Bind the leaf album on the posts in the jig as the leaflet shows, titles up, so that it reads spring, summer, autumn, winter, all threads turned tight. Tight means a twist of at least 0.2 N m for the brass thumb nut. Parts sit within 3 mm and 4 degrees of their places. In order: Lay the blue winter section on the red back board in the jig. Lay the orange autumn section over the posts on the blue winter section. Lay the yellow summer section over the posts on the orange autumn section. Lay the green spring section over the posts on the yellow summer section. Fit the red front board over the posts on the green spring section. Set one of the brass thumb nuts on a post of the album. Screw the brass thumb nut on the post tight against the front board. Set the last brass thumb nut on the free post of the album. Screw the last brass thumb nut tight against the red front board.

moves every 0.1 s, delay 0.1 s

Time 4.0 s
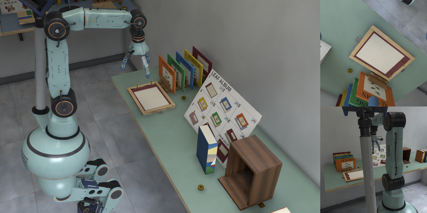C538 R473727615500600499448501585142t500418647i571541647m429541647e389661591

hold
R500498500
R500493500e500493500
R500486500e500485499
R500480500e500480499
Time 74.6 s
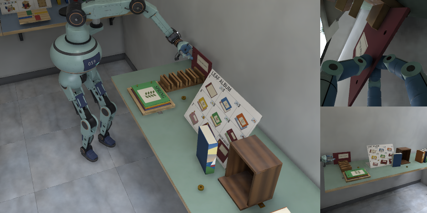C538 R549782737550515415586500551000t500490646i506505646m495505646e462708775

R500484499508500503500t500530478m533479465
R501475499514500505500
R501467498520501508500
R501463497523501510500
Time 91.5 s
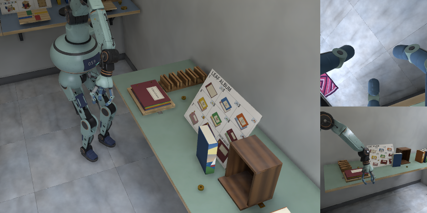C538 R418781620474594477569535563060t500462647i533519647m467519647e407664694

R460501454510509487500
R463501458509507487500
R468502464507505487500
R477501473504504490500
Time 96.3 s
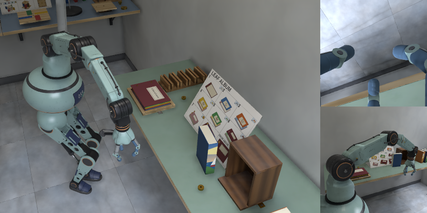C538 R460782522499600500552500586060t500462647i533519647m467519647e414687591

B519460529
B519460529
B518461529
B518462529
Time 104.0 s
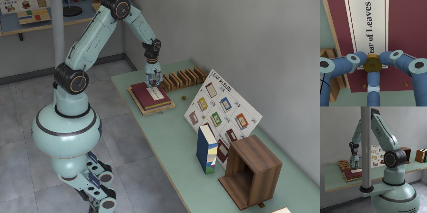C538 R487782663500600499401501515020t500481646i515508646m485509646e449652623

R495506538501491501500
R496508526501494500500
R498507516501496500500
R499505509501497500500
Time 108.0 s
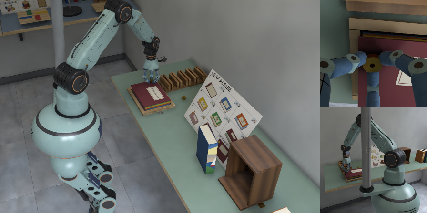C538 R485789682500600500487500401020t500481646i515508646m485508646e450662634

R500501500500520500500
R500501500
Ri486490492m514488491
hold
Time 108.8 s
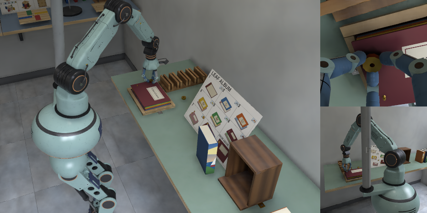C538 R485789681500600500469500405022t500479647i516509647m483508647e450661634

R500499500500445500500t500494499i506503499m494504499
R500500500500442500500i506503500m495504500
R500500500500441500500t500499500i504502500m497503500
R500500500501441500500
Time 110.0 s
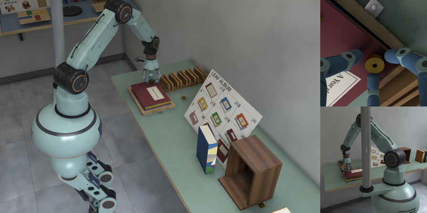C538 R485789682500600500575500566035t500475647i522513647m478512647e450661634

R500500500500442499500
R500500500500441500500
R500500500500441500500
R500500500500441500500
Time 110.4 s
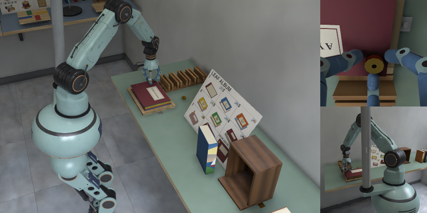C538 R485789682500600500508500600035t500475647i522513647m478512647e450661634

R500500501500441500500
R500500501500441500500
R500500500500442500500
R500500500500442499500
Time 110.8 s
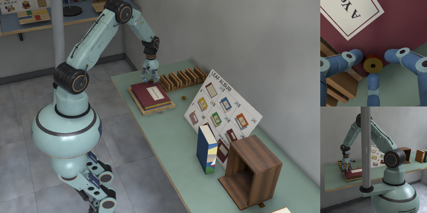C538 R485789682500600500420500560035t500475647i522513647m478512647e450662634

R500500500500442499500
R500500500500441500500
R500501500500441500500
R500503500500441500500
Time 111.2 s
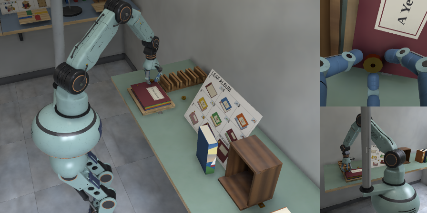C538 R485789682500600500403500477035t500475647i522513647m478512647e450662634

R500503500500454500500
R500501500500478500500
hold
hold
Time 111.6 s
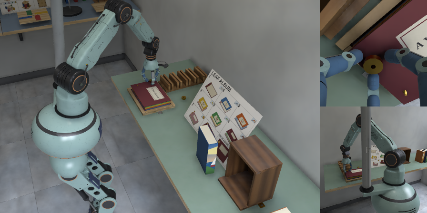C538 R485789682500600500428500430035t500475647i522513647m478512647e450662635

R500500500500502500500t500505500i496497500m505498500
R500500500500503500500
R500500500500506500500t500505500i496497500m505498500
R500500500500513500500i496498500m505497500
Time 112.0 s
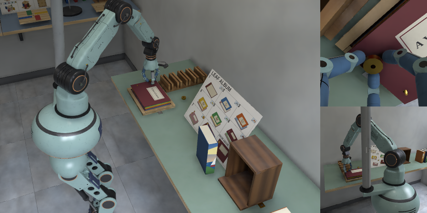C538 R485789682500600500427500432028t500478647i520511647m481511647e450662635

R500500500500531500500t500499500i496498500m504497500
R500500500500549500500t500499500i499500500m505497500
R500501500500557500500t500506498i494497497m505496497
R501501500500559500500t500512495i488493493m511491492
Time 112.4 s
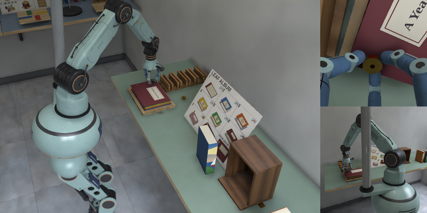C538 R484789682500600500404500471024t500478647i517509647m485511647e450662635

R501501500500559500500t500516493i483490490m516487489
R501500500500558500500i485491491
R500500499500559500500
R500500499500560500500
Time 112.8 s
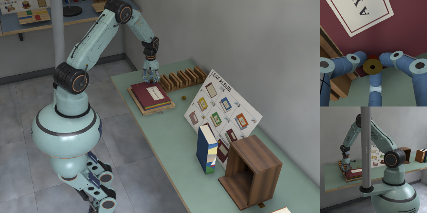C538 R485790682500600500417500555019t500481646i514509645m487511646e450662635

R500500499500559501500i486490492
R500500499500559501500
R500500499500559501500
R500500499500559501500
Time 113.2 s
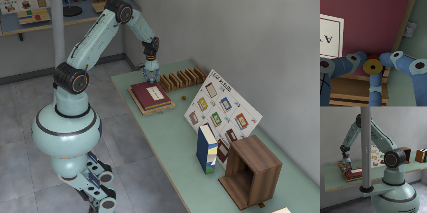C538 R485790682500600500503500600019t500481646i514509645m487512646e450662635

R499500499500559500500
R499500499500559500500
R499500499500559501500
R499500499500559501500
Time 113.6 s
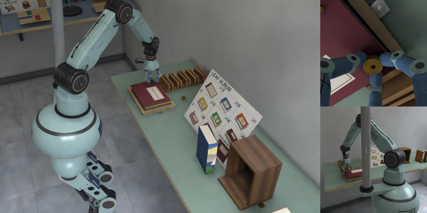C538 R485790682500600500579500561019t500481646i514509646m487512646e450662635

R499500499500560500500
R499500500500560500500m514486491
R499500500500559500500
R499500500500558500500
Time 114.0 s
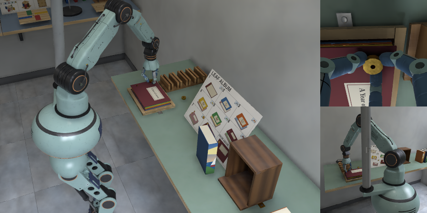C538 R485790682500600500597500476019t500481646i515509646m487512646e450662635

R499500500500558500500
R499500500500559500500
R499500501500559500500
R500500501500559500500
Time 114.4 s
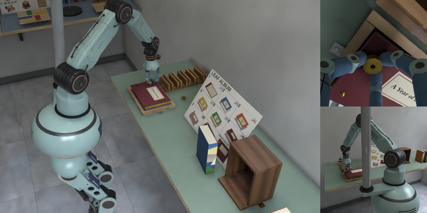C538 R485790682500600500543500410019t500481646i515509646m488512646e450662635

R500500501500559500500i484491491m512486491
R500500501500555500500
R500500501500534500500
R500500501500512500500
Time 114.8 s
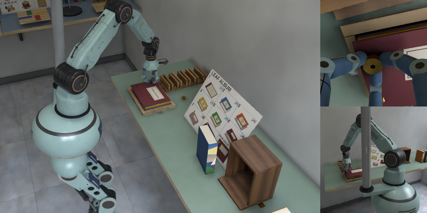C538 R485790682500600500463500407019t500481646i514509646m487511646e450662635

hold
hold
R500499500500494500500t500507497i492495496m506492496
R500498500500485500500t500501500i499500500m501500500
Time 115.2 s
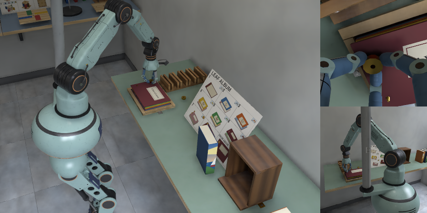C538 R485790682500600500459500409019t500481646i514509646m487511646e450662635

R500497501500467500500t500498500i502501500m499502500
R500498501500450500500t500496500i504501500m498503500
R500499500500443500500t500494500i506501500m494503500
R500500500500442500500i506501500m492502500
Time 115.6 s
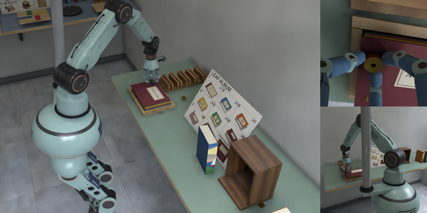C538 R485789682500600500516500401027t500477647i517512646m484513647e450662635

R500500500500441500500t500498500i504501500m494500500
R500500500501441500500m497499500
R500500500501442500500
R500500500500441500500m500499500
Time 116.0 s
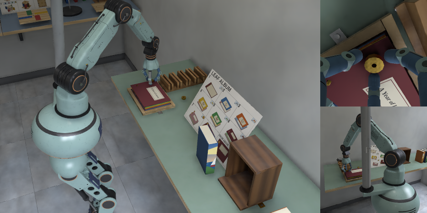C538 R485789682500600500586500450035t500474647i522513646m478513647e450662634

R500500500500441500500
R500500500500440500500
R501500500500441499500
R500500500500441500500
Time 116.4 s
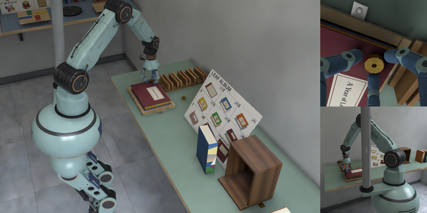C538 R485789682500600500593500536035t500474647i522513646m478513647e450662634

R500500500500441500500
R500500500500442500500
R500500500500441500500
R500500500500441500500
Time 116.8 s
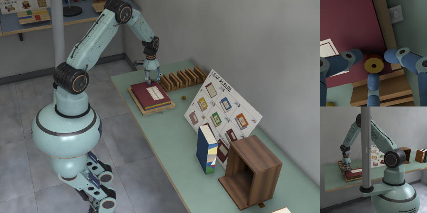C538 R485789682500600500530500595035t500474647i522513646m478513647e450662634

R500500500500442500500
R500500500500441500500
R500500500500441500500
R500500500500441500500
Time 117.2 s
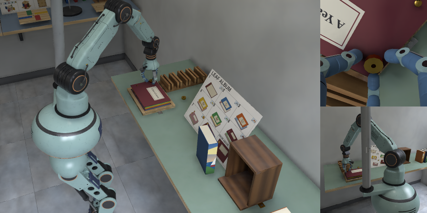C538 R485789682500600500445500584035t500474647i522513646m478513647e450662634

R500500500500441500500
R500500500500441499500
R500500500501441499500
R500500500500441500500
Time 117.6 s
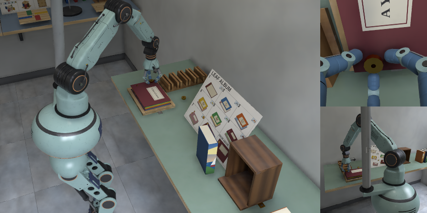C538 R485789682500600500402500521035t500474647i522513646m478513647e450662635

R500502500500441500500
R500503501500445500500
R500502500500467500500
R500501500500488500500
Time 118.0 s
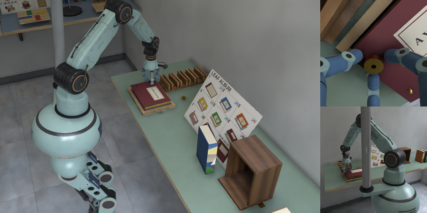C538 R485789682500600500425500434035t500474647i522513646m478512647e450662635

hold
hold
R500501500500501500500t500505500i496498500m504498500
R500500500500503500500
R500501500500506500500t500505500m504498500
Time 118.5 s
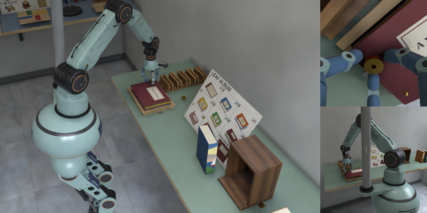C538 R485789682500600500428500431033t500475647i521512646m478512646e450662635

R500501500500513500500t500505500i496498500m504498500
R500500500500531500500t500505500m504498500
R500501499500549500500t500501500i501500500m504498500
R500501500500557500500t500503499i497498499m503497499
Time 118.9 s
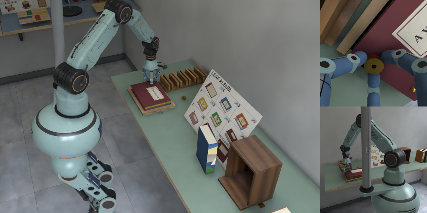C538 R485789682500600500413500451023t500481647i518510647m483510647e450662635

R500501499499559501500t500508496i490495495m509493495
R500501499499560501500t500514493i484491492m514489491
R500501499500560500500t500515493i483491491m516489490
R499500500500559500500
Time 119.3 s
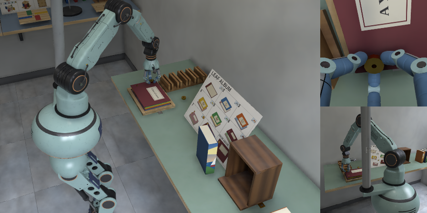C538 R485790682500600500407500536021t500482646i517509646m485510646e450662635

R499500500500559501500m515490491
R499500500500559501500
R499500500500559500500
R499500500500559500500
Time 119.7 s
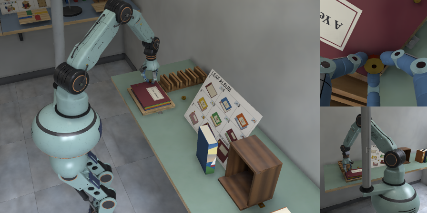C538 R485790682500600500470500595020t500482646i516509646m485509646e450662635

R499500501500559500500
R499500501500560500500i485490491
R499500501501559500500
R499500501501559500500
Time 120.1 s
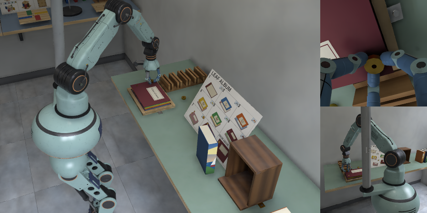C538 R485790682500600499555500584020t500483646i516510646m485509646e450662635

R500500502500559500500
R500501502500559500500
R500501502501559500500
R500500502501560500500
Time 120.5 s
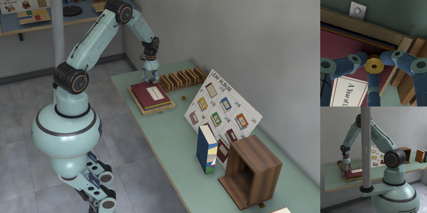C538 R485790682500600499599500510020t500483646i516509646m485509646e450662635

R501500502500559500500
R501501501500559500500
R500501501500559499500
R500501501500559499500
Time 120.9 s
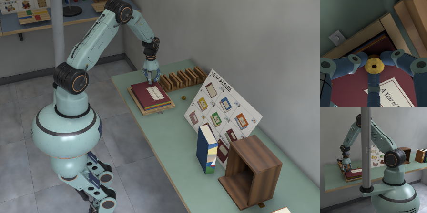C538 R485790682499600500578500437020t500483646i517509646m485509646e450662635

R501501500500560500500
R501501500500559500500
R501501500500555500500
R500501500500534500500
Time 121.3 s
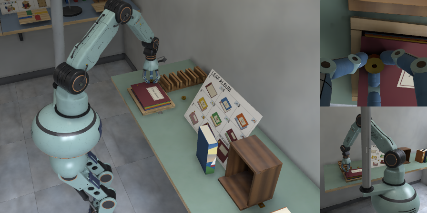C538 R485790682500600500488500401020t500483646i517509646m486509646e450662635

R500501500499513500500
hold
Rt500513494i483490491m513489492
R500500499500498501500t500510496i487492494m510492494
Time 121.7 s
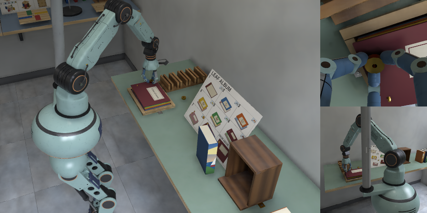C538 R485790682500600500459500409020t500483646i517509646m486509646e450662635

R500499499500494501500t500503498i496497498m504497498
R500498500500486500500t500499500i501501500m499501500
R500498500500467499500t500497500i503501500m498503500
R500498500500450500500t500496500i505502500m497504500
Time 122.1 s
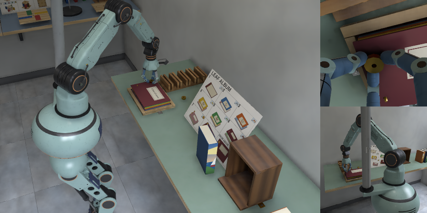C538 R485790682500600500465500406021t500481646i517509646m484508646e450662635

R500499500500443500500t500494500i505502500m495504500
R501500500500441500500i503502500
R501500500500441500500i500501500m497501500
R500500500500441500500
